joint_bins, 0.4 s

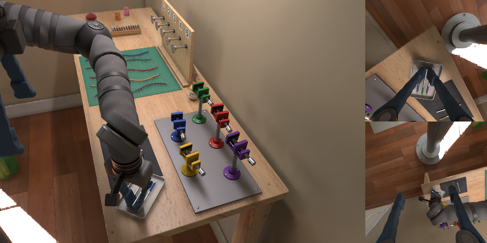R joints 111 34 -75 125 -104 125 -135, 327 -94 364, 0 0 -100, -14 99 0, 124. L joints 74 10 -93 88 -141 105 -70, 486 -35 24, 3 5 -100, -89 46 0, 4. Camera 540 -472 677, 10 74 -66, 99 -10 4

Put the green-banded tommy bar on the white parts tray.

128 128 128 128 128 128 128 255 128 128 128 128 129 127 127 40
